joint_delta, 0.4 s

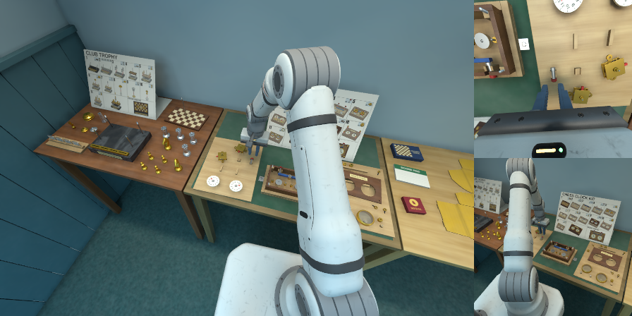R joints -23 46 99 0 36 25, 575 218 62, 0 0 -100, 3 100 0, 20. Torso joints 520. Base. Camera -3 167 764, 60 13 -79, 21 -98 0

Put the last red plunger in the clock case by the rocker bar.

R499514494507491491500
